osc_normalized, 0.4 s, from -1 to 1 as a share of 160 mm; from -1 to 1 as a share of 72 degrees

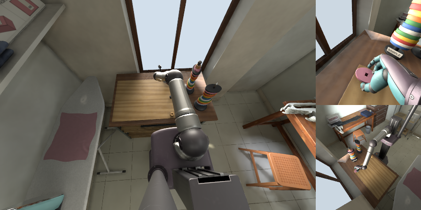R 757 -9 830, 42 0 -91, 0 -100 0, 35, tips 15 12 124, 15 80 125, 7 43 75, -10 40 66, -21 39 60. Base. Camera 8 150 1712, 46 -3 -89, -7 -100 0

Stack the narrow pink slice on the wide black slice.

[-0.002, 0.000, -0.018, 0.000, 0.000, 0.000, 0.68, 0.002, 0.052, -0.003, 0.003, -0.048, -0.002, 0.000, 0.000, -0.010, 0.000, 0.000, 0.000, -0.001, 0.003, -0.006, 0.000, 0.000, 0.000]
